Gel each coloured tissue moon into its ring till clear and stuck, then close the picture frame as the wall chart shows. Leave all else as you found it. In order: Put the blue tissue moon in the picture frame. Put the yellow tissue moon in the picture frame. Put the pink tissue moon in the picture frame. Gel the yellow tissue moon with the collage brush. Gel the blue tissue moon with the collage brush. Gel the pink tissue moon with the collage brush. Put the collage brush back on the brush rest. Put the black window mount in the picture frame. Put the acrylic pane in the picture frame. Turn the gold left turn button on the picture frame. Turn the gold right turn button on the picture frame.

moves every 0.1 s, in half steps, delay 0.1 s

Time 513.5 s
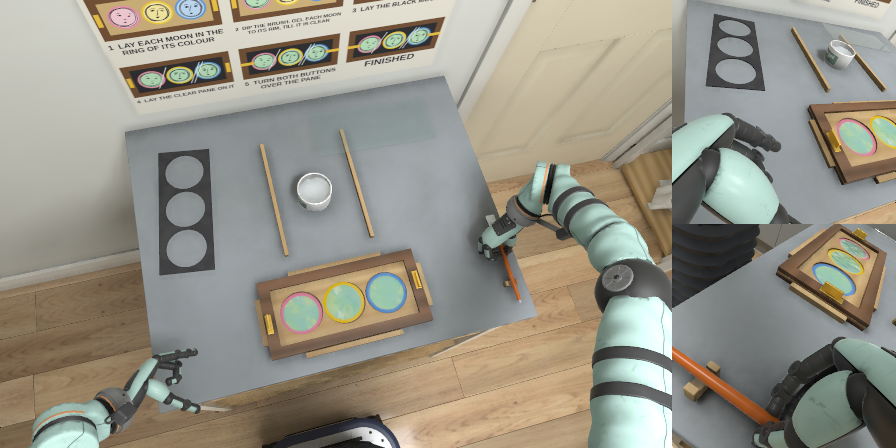C568 R595738325528593475405522476002t511519606i517533595m505533592e605652285 L451713264584554495519461410061t513511603i513411604m505463563e391669177

hold
hold
hold
hold
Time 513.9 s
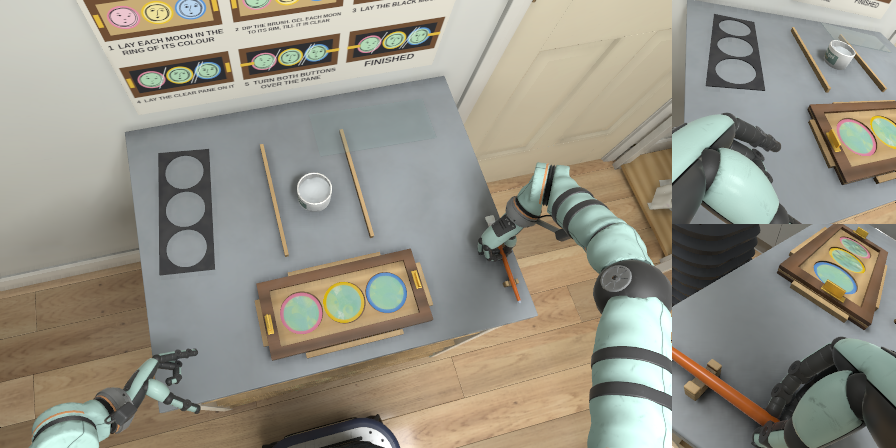C568 R595738325528593475405522476002t511519606i517533595m505533592e605652285 L451713264584554495519461410061t513511603i513411604m505463563e391669177

hold
Rt500497499i500499500m500499500
Rt503493500i500499500m500499500
Rt506487500m500501500
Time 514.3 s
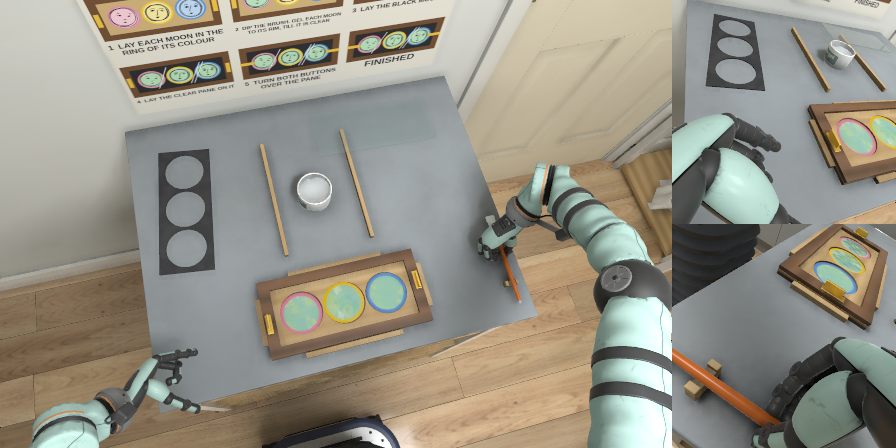C568 R595738325528593475405522476005t512515606i517533595m505533592e605652285 L451713264584554495519461410061t513511603i513411604m505463563e391669177

Rt506487500m500501500
Rt503488499i500501500
Rt497489498i500501500
Rt496492498
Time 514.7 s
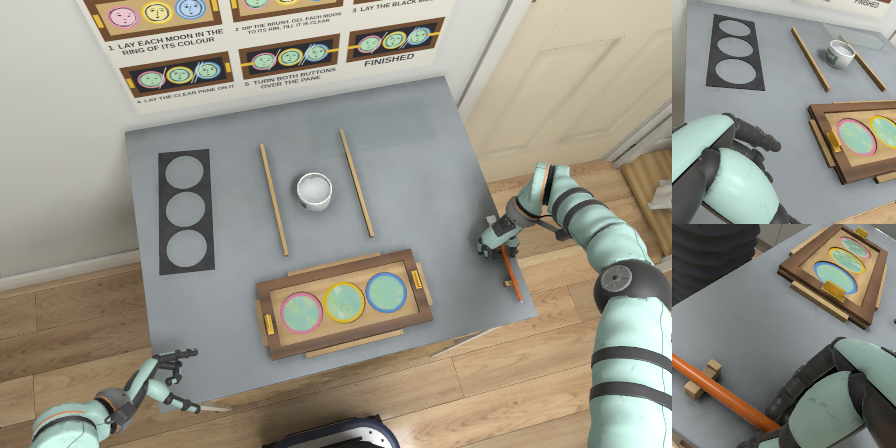C568 R595738325528593475405522476020t516501605i517533595m505534592e605652285 L451713264584554495519461410061t513511603i513411604m505463563e391669177

Rt496495499
Rt498499500m500499500
hold
hold
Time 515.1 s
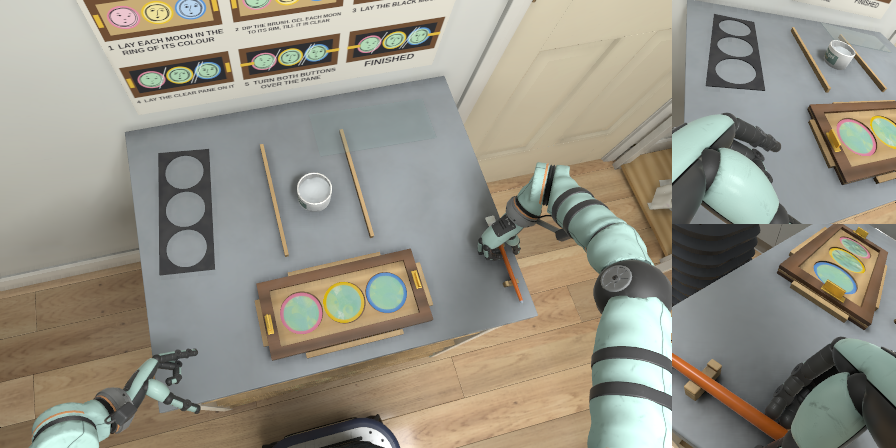C568 R595738325528593475405522476024t512497604i517533595m505533592e605652285 L451713264584554495519461410061t513511603i513411604m505463563e391669177

hold
hold
hold
Rt500499500
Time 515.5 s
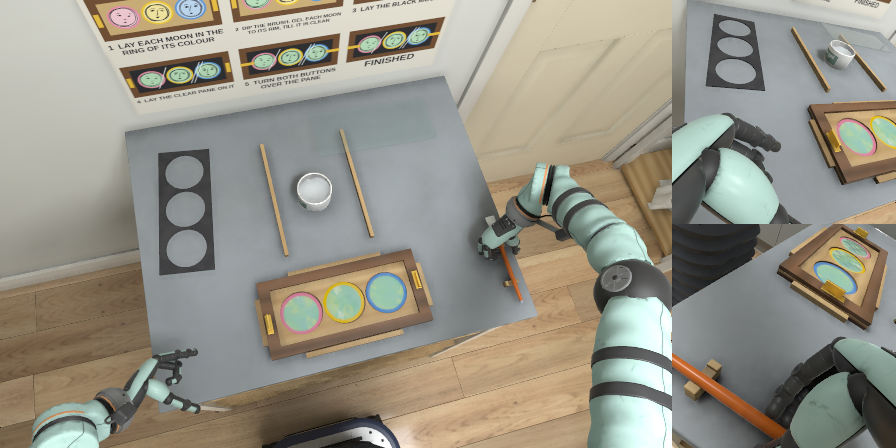C568 R595738325528593475405522476024t512497604i517533595m505533592e605652285 L451713264584554495519461410061t513511603i513411604m505463563e391669177

hold
hold
hold
hold
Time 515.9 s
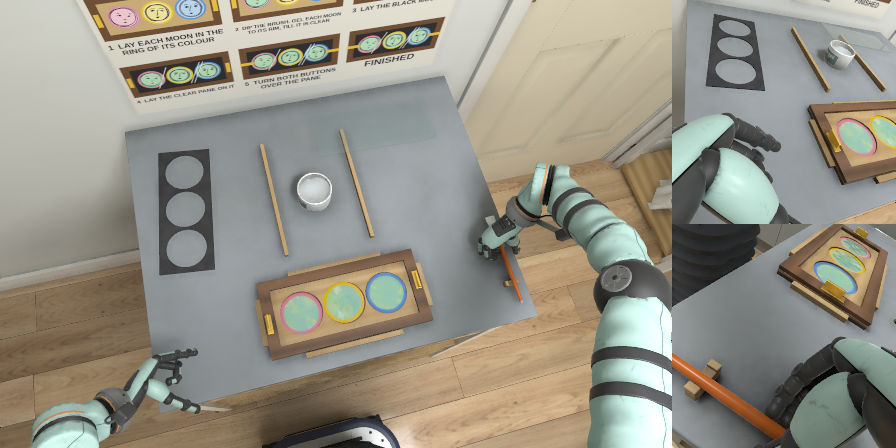C568 R595738325528593475405522476025t512496604i517533595m505533592e605652285 L451713264584554495519461410061t513511603i513411604m505463563e391669177

hold
hold
hold
hold
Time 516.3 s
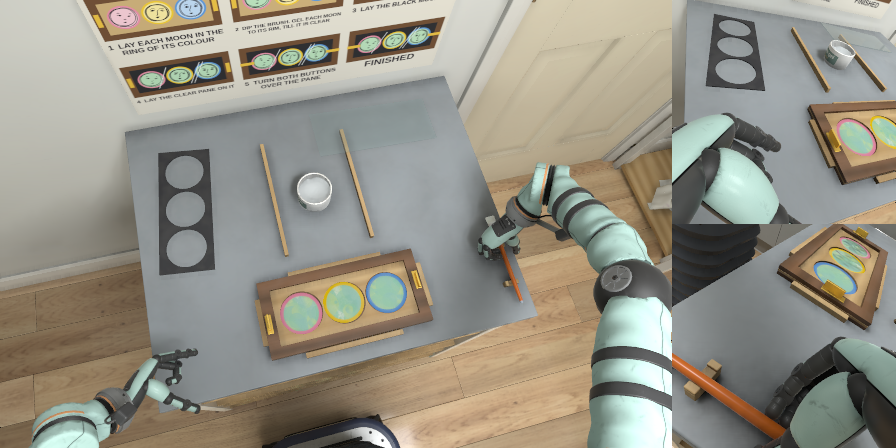C568 R595738325528593475405522476025t512496604i517533595m505533592e605652285 L451713264584554495519461410061t513511603i513411604m505463563e391669177

hold
hold
hold
hold
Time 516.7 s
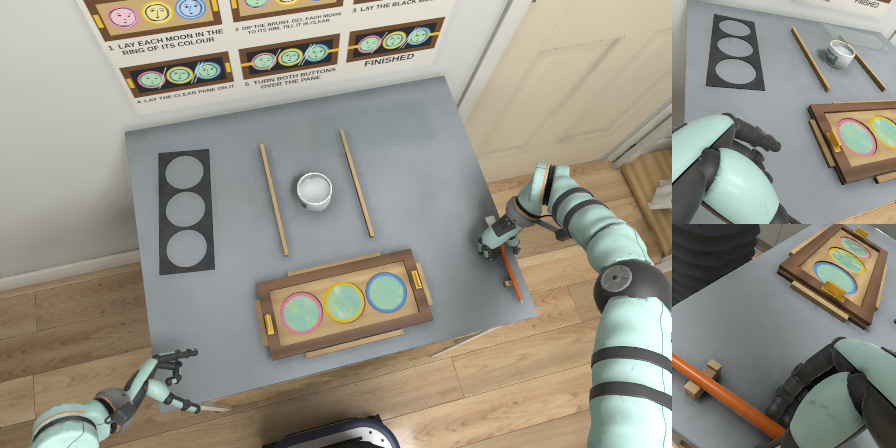C568 R595738325528593475405522476025t512496604i517533595m505533592e605652285 L451713264584554495519461410061t513511603i513411604m505463563e391669177

hold
hold
hold
hold
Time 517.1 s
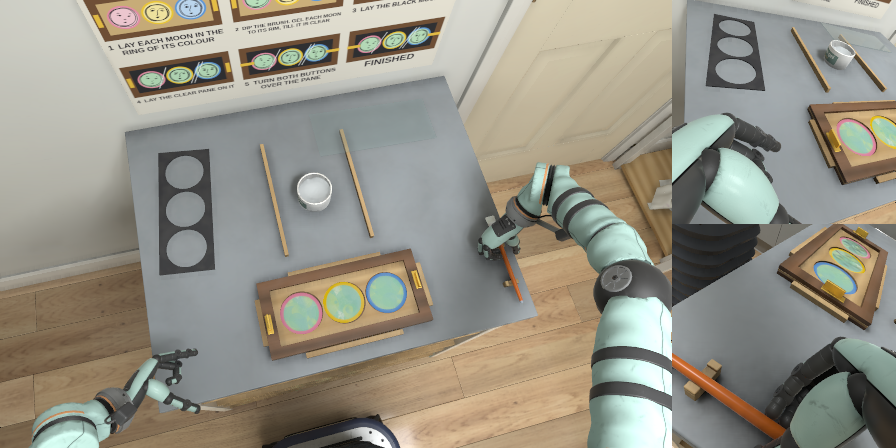C568 R595738325528593475405522476025t512496604i517533595m505533592e605652285 L451713264584554495519461410061t513511603i513411604m505463563e391669177

hold
hold
hold
hold
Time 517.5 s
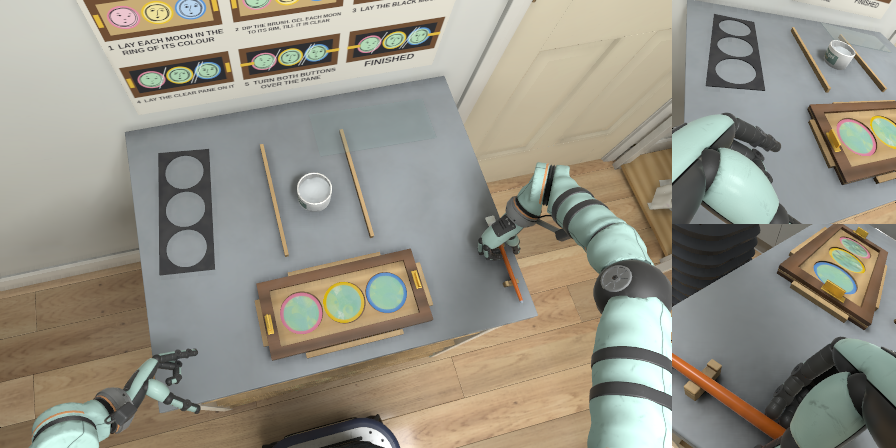C568 R595738325528593475405522476025t512496604i517533595m505533592e605652285 L451713264584554495519461410061t513511603i513411604m505463563e391669177

hold
hold
hold
R494488496
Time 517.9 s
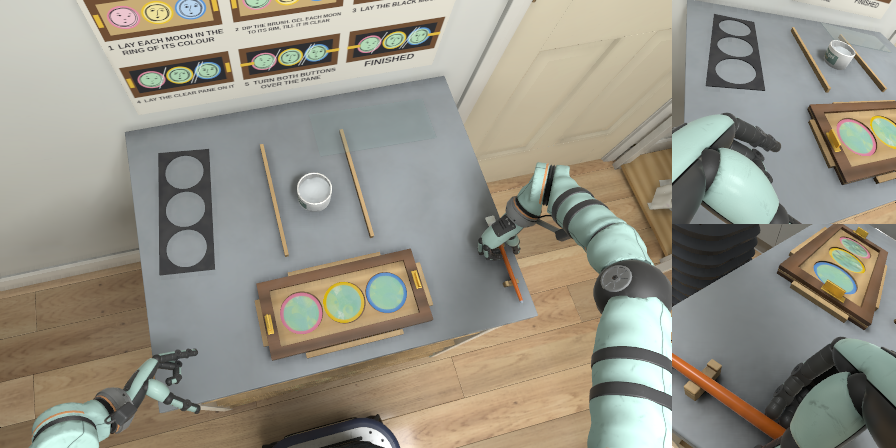C568 R595738325528593475405522476025t512496604i517533595m505533592e605652285 L451713264584554495519461410061t513511603i513411604m505463563e391669177

R488476495
R493456495t500501500
R497440495498502501500
R497446490492514502500
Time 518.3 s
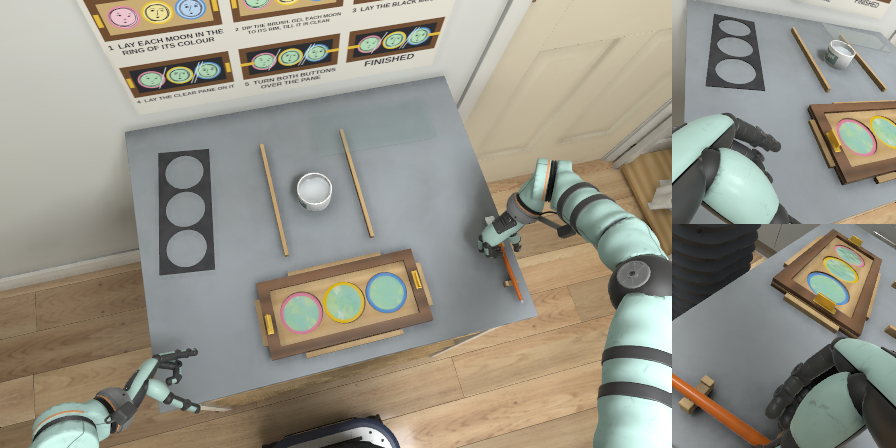C568 R593730324528593475405522476024t512497604i517533595m505533592e608644284 L451713264584554495519461410061t513511603i513411604m505463563e391669177

R499460485487524502500t500502500e522488491
R501474484488530504500e528496488
R501486484487532504500t500502500e519498488
R500490482487532504500t500502500
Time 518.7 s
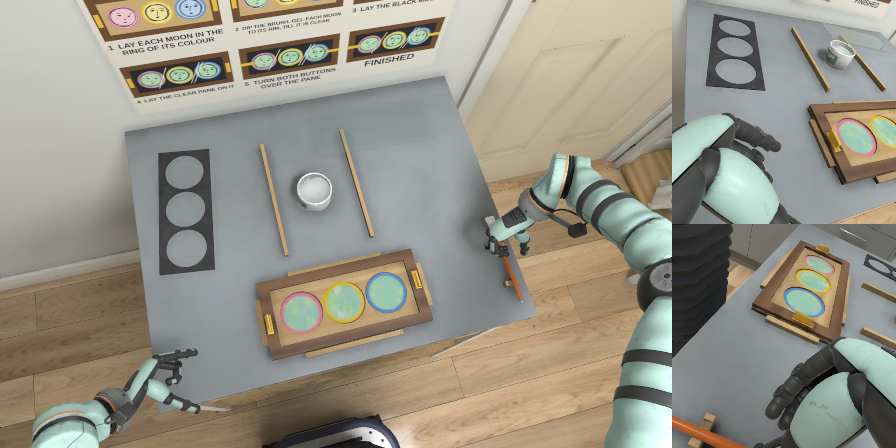C568 R593724321519590461402519495022t512499605i517533595m505533592e613641282 L451713264584554495519461410061t513511603i513411604m505463563e391669177

R502490481487532504500
R502490481487532504500
R502490481486534503500
R502488481486532503500
